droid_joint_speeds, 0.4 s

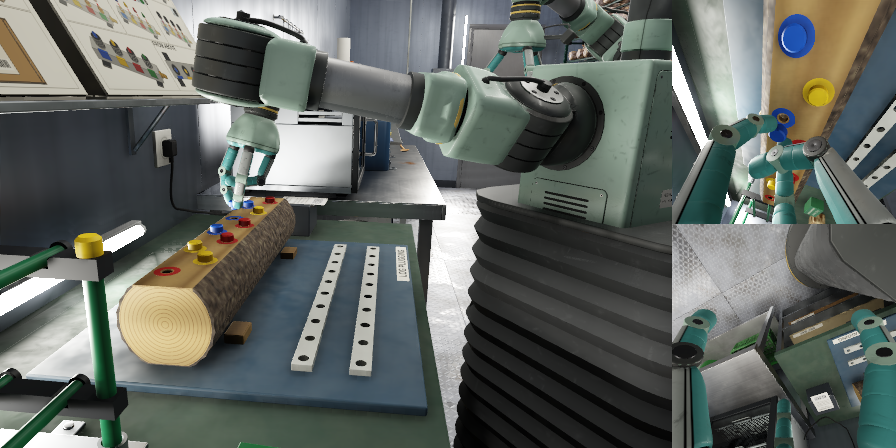R joints 119 31 -72 108 -110 142 122, 362 -123 338, 0 0 -100, 0 100 0, 142, tips 0 -82 147, 71 41 147, -71 41 147. L joints 123 71 -117 109 -137 127 -97, 411 484 147, -2 28 -96, 7 -96 -28, 25, tips 0 -26 111, 15 -8 147, -16 -8 147. Torso joints 324. Base. Camera -405 731 331, 85 -46 -26, -47 -88 2

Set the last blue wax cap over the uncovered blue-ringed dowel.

[0.00, 0.00, 0.00, 0.00, 0.00, 0.00, 0.00, 0.00, 0.000, 0.000, 0.000, 0.000, 0.000, 0.000, 0.000, 0.000, 0.000, -0.14, 0.03, 0.02, 0.04, 0.00, -0.14, 0.12, 0.93, 0.000, 0.000, 0.000, 0.000, 0.000, 0.000, 0.000, 0.000, 0.000, 0.000, 0.000, 0.000, 0.000]
